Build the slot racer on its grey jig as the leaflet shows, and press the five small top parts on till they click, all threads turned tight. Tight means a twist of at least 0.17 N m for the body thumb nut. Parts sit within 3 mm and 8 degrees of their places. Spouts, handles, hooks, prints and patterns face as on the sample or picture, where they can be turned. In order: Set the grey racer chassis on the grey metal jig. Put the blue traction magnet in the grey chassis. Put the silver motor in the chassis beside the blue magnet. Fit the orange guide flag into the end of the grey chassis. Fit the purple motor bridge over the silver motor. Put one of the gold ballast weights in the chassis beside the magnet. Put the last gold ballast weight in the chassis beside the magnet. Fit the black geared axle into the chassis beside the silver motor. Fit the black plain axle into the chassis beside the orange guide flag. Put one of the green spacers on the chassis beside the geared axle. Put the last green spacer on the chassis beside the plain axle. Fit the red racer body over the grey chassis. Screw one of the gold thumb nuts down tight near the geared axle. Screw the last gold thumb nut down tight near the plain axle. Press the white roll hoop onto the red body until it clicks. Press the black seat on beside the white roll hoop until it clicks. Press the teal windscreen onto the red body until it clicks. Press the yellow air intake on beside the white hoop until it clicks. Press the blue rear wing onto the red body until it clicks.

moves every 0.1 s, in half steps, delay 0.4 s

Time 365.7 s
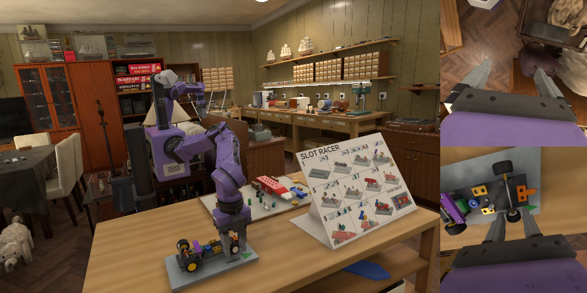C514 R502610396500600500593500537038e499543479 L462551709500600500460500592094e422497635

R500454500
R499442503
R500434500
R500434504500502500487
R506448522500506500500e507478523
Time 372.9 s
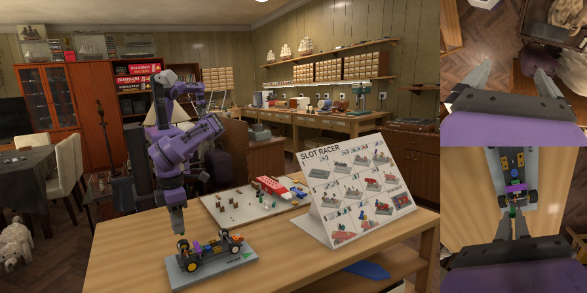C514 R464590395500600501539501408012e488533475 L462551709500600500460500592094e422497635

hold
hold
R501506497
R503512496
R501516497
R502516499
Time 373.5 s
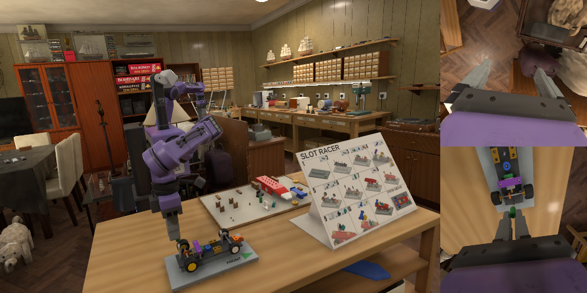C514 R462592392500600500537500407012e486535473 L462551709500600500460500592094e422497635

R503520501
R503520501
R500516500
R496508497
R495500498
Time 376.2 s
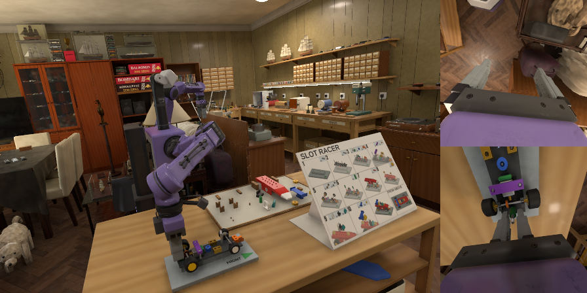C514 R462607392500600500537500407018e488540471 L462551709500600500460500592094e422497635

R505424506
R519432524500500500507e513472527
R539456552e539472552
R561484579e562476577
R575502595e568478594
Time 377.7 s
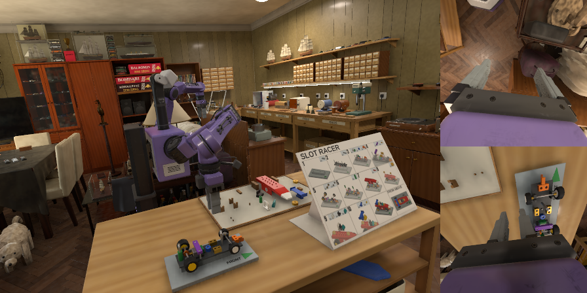C514 R490593427500600499537499407025e507529509 L462551709500600500460500592094e422497635

R582514605e486506600
R582514605e481506594
R578514600e477506585
R572512594e476508574
R562512581e479508557
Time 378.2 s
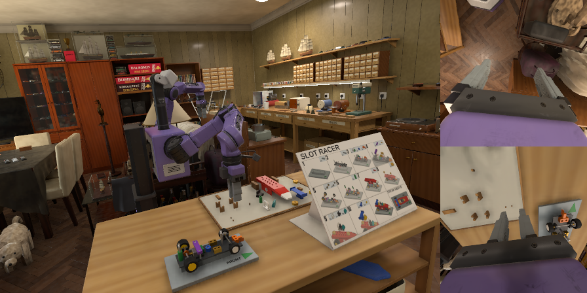C514 R508596450500600499537499407025e510531534 L462551709500600500460500592094e422497635

R548512563e483508544
R535516545e490508529
R522520527e497510517
R511520514
R505512506
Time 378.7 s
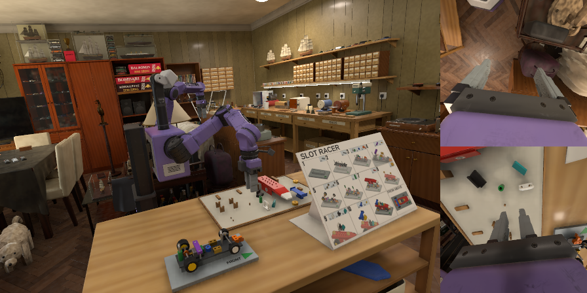C514 R525599472500600499537499407025e505533553 L462551709500600500460500592094e422497635

hold
hold
hold
R500508500
R503518501
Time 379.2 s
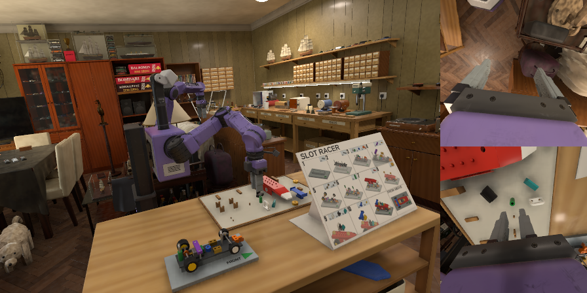C514 R530602478500600500537500407025e504535557 L462551709500600500460500592094e422497635

R505534502
R507542501
R504544500e511522499
R503538501e511522499
R500530500e509520500
R498522501
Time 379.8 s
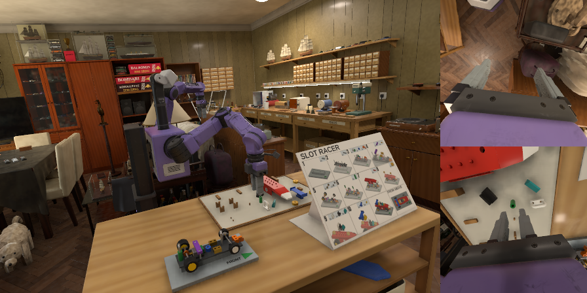C514 R531605479501600500537500407025e505536557 L462551709500600500460500592094e422497635

hold
hold
hold
R500500500500500500485
hold
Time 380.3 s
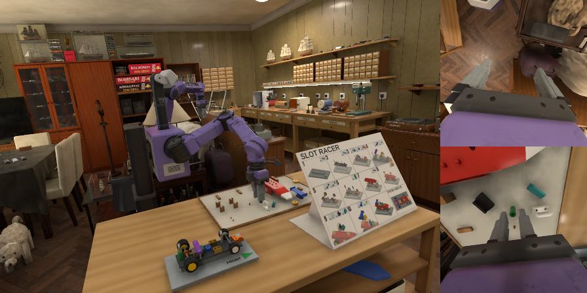C514 R531613479500600500537500407025e507540557 L462551709500600500460500592094e422497635

hold
R500500500500500500497
R500498500
R500490500
R500480500
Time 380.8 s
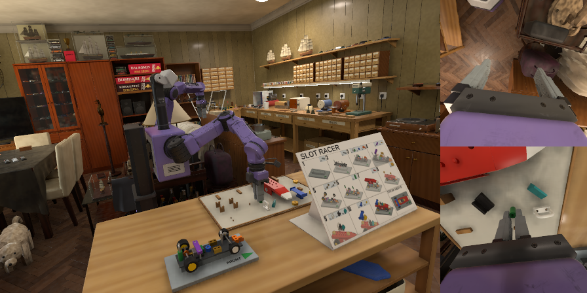C514 R531614479500600500537500407012e507540557 L462551709500600500460500592094e422497635

R500468500
R499462498
R492454488e494480492
R485450474e498480483
R470456443e511482459
R457468416e520484437
R447478399e527488418
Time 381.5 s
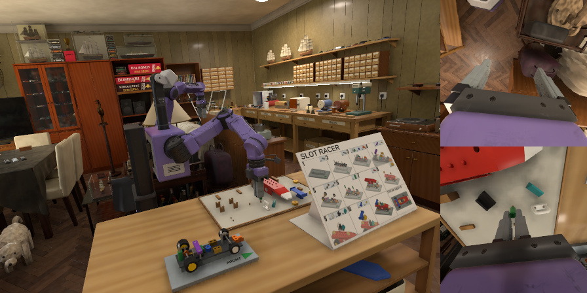C514 R531609479501600500537500407012e506537557 L462551709500600500460500592094e422497635

R443480392e524490408
R440480391e520490404
R440478391e514492400
R440478391e507492399
R440478391e500494395
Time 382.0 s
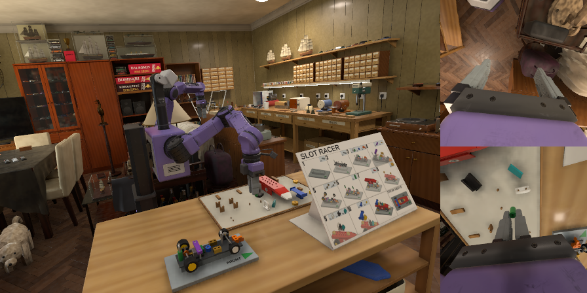C514 R524600465501600500537500407012e508533547 L462551709500600500460500592094e422497635

R442480390e493496394
R442480390e486498393
R442480390498498501500e479500392
R443480392e471500394
R446480397e464502399
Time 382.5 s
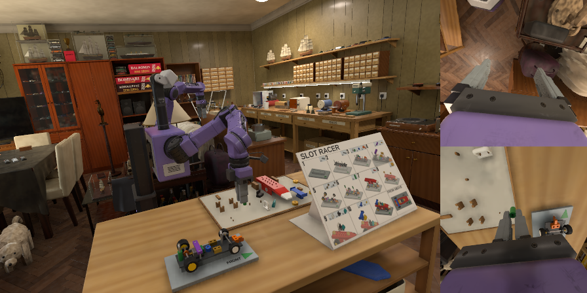C514 R511596441500600501537500407012e511531524 L462551709500600500460500592094e421497635

R450482406e463506409
R461488424e466508425
R471494441e472508442
R481504460e482508462
R489512477e491510478
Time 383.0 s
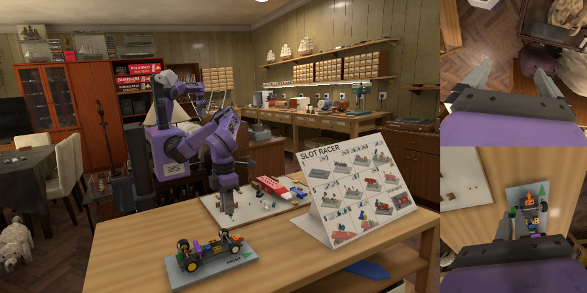C514 R498591417500600501538501408012e505531500 L462551709500600500460500592094e422497635

R495512489e497508490
Re501504497
hold
hold
hold
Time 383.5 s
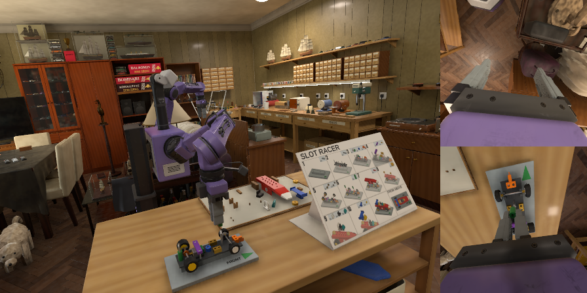C514 R491591404500600500538500408012e499532487 L462551709500600500460500592094e422497635

R501506502
R501514502
R501518502
R500518500
R501520502
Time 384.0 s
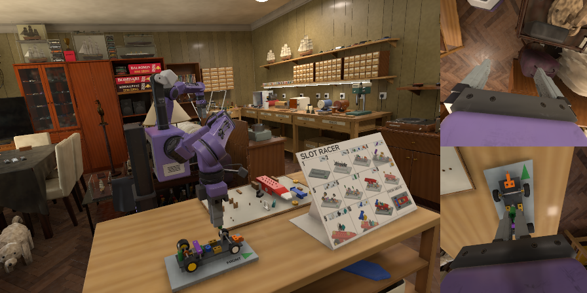C514 R491592403500600500538500408012e499533487 L462551709500600500460500592094e422497635

R503520501
R500514500
R496506497
R495504498
R496502497
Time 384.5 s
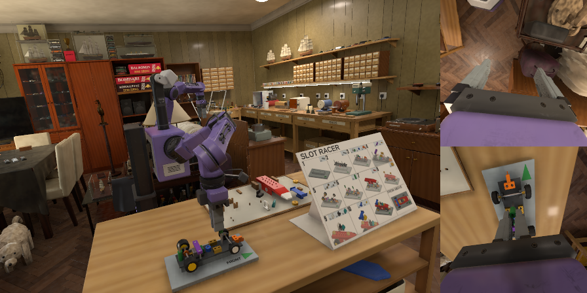C514 R491596404500600500538500408012e500534487 L462551709500600500460500592094e422497635

R500504500
R501510502
R501522502
R501528502e507516497
R502538499e508518498
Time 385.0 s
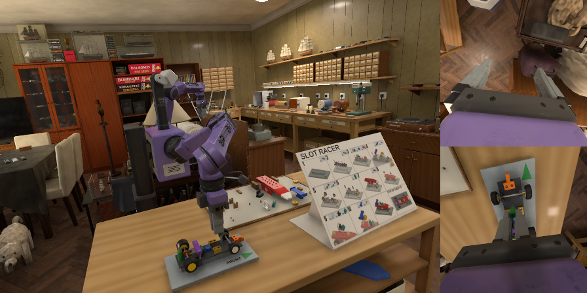C514 R490597403500600500538500408012e500534487 L462551709500600500460500592094e422497635

R500540500e507520492
R500536500e505514496
R500526500e504510498
Re502506499
R500500500
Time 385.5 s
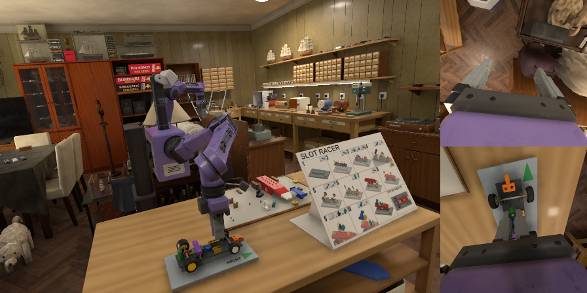C514 R491603404500600500538500407012e501537486 L462551709500600500460500592094e422497635

hold
R500500500
hold
hold
R500500500500498500507
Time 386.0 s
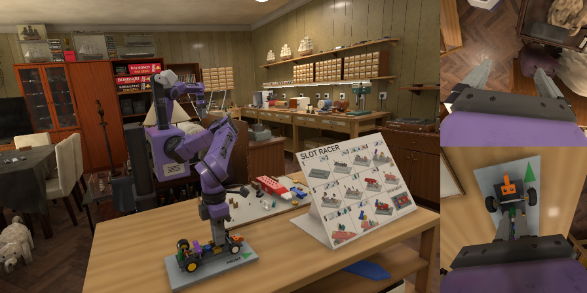C514 R491607404500600500538500408012e502539486 L462551709500600500460500592094e422497635

R500500500
R500498500
R500488500
R498474501
R498456501
R501444502
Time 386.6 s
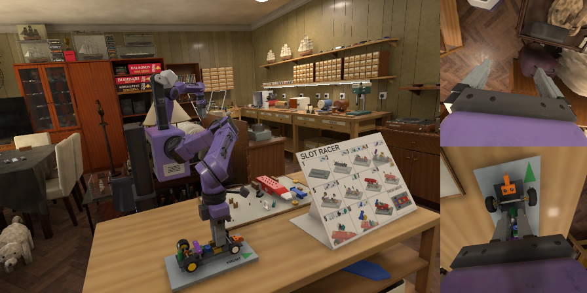C514 R491607404500600500539500408019e502539486 L462551709500600500460500592094e421497635

R502432504e492476506
R507428510502500499540e493474512
R516442528502496499540
R525464543500490500540
R530484552500480500517
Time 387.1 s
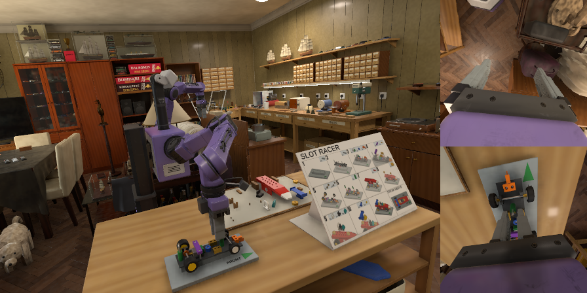C514 R491600404500600500539500408019e501536487 L462551709500600500460500592094e421497635

R533496555500470500500
R540504565500462500500e529496564
R550506580500458500500e532498580
R556506593500456500500e530498590
R559506598503456501500e523498593
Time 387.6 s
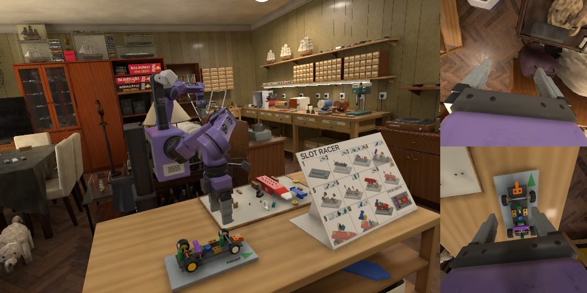C514 R494589410500600500544500410072e502531494 L462551709500600500460500592094e421497635

R560506600503456501500e517500594
R559506598503456501500e511500595
R559506598500456500500e503500594
R559506598500456500500e498502592
R561506599502456499500e495504589
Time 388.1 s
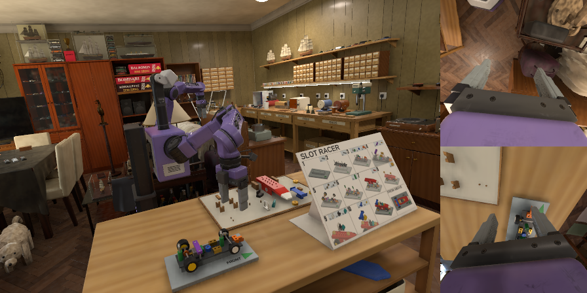C514 R506590428501600500570499429072e508530512 L462551709500600500460500592094e422497635

R561506599502456499500
R561506597502454499500
R559506598501456502500e480506578
R559506598501456502500e479508575
R559506598502456499500e476510569
